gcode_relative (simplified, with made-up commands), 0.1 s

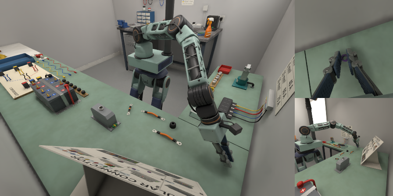R 410 698 896, 3 55 -83, 100 -7 -1, 16. Base. Camera 779 624 1406, -60 -50 -62, -61 79 -4

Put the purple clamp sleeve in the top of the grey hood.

G91 G1 X1.5 Y-9.5 Z19.3 A0.1 B0.0 C-1.0 S9.1
